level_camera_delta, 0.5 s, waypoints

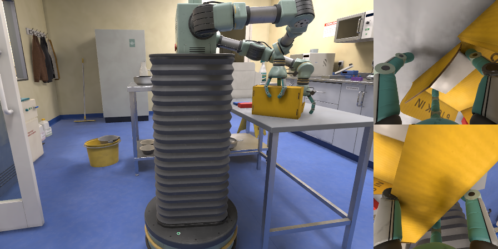R 471 152 1204, -5 100 -5, -57 -7 -82, 46, tips 0 -36 147, 23 15 147, -23 16 147. L 641 251 1264, 0 100 0, -76 0 -65, 115, tips 0 72 146, 49 -29 147, -58 -35 146. Base. Camera 1071, 0 25 97, 100 1 0

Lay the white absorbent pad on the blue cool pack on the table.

R500501500500500500497t500502500i499497499m500498500 L498476504500500500484t500492502i499500500m508508501 B500500500
